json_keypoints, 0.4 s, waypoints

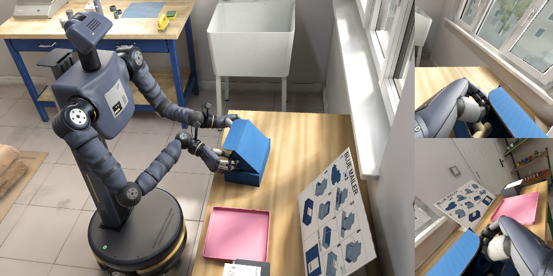R 605 -29 896, 84 41 -36, 44 -90 0, 3, tips 15 40 124, 21 60 126, 4 56 125, -13 51 121, -28 53 109. L 600 164 888, 87 -34 -37, -37 -93 -1, 1, tips 15 -41 124, 21 -59 126, 4 -55 125, -13 -53 121, -25 -51 109. Base. Camera 926 -1062 1961, -29 70 -65, 95 31 -9
{"right": {"points": [504.7, -77.6, 939.3, 600.3, -18.2, 896.3, 610.5, -38.9, 896.4], "thumb": [15.5, 39.8, 123.8], "index": [21.4, 59.7, 126.4], "middle": [3.6, 56.1, 125.0], "ring": [-12.6, 50.6, 121.3], "little": [-27.9, 52.6, 108.8]}, "left": {"points": [496.5, 204.4, 932.0, 596.7, 154.0, 888.1, 604.3, 173.4, 888.3], "thumb": [15.4, -41.1, 123.6], "index": [21.4, -59.0, 126.2], "middle": [4.1, -54.9, 125.4], "ring": [-12.5, -53.0, 120.9], "little": [-24.7, -51.4, 109.1]}, "base": [0.0, 0.0, 0.000]}

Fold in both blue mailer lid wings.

{"right": {"points": [504.0, -76.9, 942.8, 598.4, -16.2, 898.5, 609.4, -38.3, 898.5], "thumb": [15.4, 38.2, 123.7], "index": [21.1, 61.0, 126.6], "middle": [3.6, 57.5, 124.2], "ring": [-12.6, 52.7, 121.3], "little": [-27.9, 54.8, 108.7]}, "left": {"points": [498.5, 203.1, 928.5, 598.0, 152.2, 883.6, 605.5, 170.7, 883.7], "thumb": [19.3, -72.3, 106.6], "index": [19.7, -36.8, 116.1], "middle": [4.2, -45.7, 121.1], "ring": [-11.5, -50.5, 119.9], "little": [-32.6, -52.7, 109.8]}, "base": [0.1, 0.0, 0.000]}
